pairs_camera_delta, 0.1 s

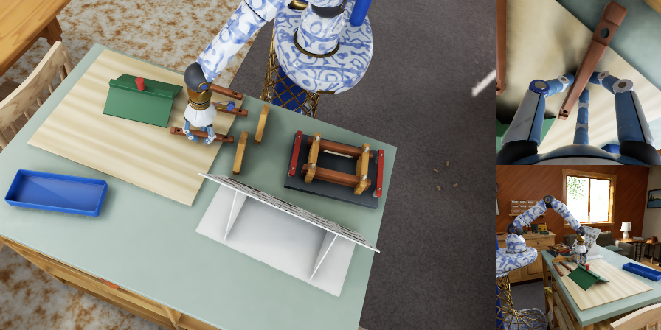R -144 -99 1201, -7 50 86, -28 82 -50, 27, tips 0 -16 148, 20 15 148, -13 20 148. Base. Camera 1022, 7 -50 -86

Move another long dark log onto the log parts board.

position x=-1 y=+1 z=-1 grip=+4 thumb thumb_x=+0 thumb_y=-1 thumb_z=+0 index index_x=+3 index_y=+1 index_z=+0 middle middle_x=-4 middle_y=+2 middle_z=+0
